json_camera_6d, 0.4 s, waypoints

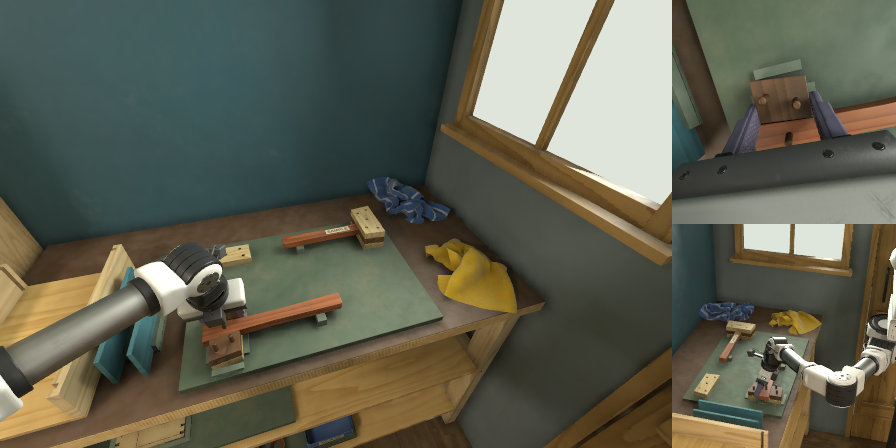R -236 196 628, -9 57 81, 96 -17 23, 57. Base. Camera 593, 0 -79 -61
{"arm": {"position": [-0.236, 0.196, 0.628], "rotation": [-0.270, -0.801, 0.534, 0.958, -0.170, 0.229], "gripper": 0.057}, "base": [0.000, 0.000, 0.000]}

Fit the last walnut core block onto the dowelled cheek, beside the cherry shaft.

{"arm": {"position": [-0.236, 0.193, 0.626], "rotation": [-0.277, -0.799, 0.534, 0.957, -0.177, 0.231], "gripper": 0.047}, "base": [0.000, 0.000, 0.000]}
